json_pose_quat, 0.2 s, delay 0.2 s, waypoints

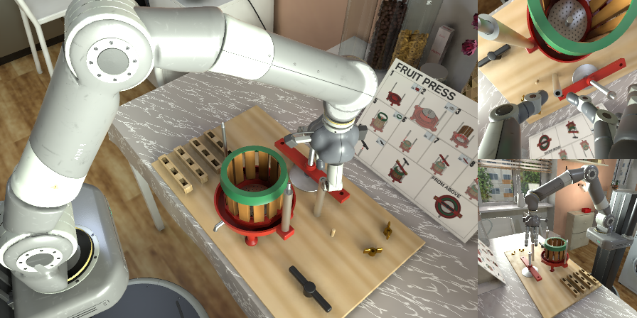R 645 -45 198, 2 7 -100, 34 94 8, 33, tips 0 -29 176, 30 124 158, 0 27 178, -30 119 162. Camera 265 -472 899, 24 60 -76, 90 -42 -5
{"arm": {"position": [0.645, -0.045, 0.198], "rotation": [0.001, 0.173, 0.984, 0.038], "gripper": 0.033, "thumb": [0.000, -0.029, 0.176], "index": [0.030, 0.124, 0.158], "middle": [0.000, 0.027, 0.178], "ring": [-0.030, 0.119, 0.162]}}

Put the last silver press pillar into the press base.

{"arm": {"position": [0.650, -0.043, 0.192], "rotation": [0.008, 0.172, 0.984, 0.040], "index": [0.030, 0.125, 0.157], "middle": [0.000, 0.028, 0.178], "ring": [-0.030, 0.124, 0.158]}}
